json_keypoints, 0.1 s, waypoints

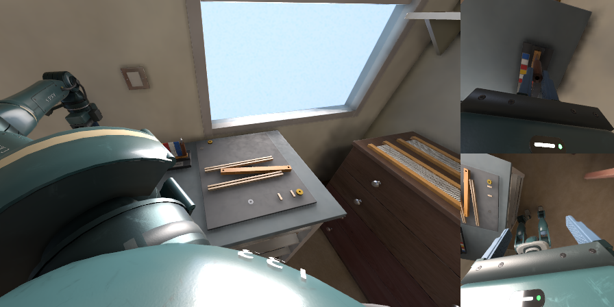R 390 -146 473, 0 0 -100, 0 -100 0, 110. L 44 780 189, -1 0 -100, 51 86 0, 18. Base. Head 47 42. Camera 86 61 552, 51 54 -67, 73 -68 0
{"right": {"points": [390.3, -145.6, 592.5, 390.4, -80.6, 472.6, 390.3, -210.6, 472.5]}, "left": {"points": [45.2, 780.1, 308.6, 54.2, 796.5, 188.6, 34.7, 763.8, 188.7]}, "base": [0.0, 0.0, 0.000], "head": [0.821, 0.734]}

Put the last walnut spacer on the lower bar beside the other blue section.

{"right": {"points": [390.4, -145.5, 592.5, 390.4, -80.5, 472.5, 390.3, -210.5, 472.5]}, "left": {"points": [44.7, 779.9, 290.5, 49.6, 788.7, 170.5, 39.3, 771.5, 170.5]}, "base": [0.0, -0.1, 0.000], "head": [0.809, 0.729]}
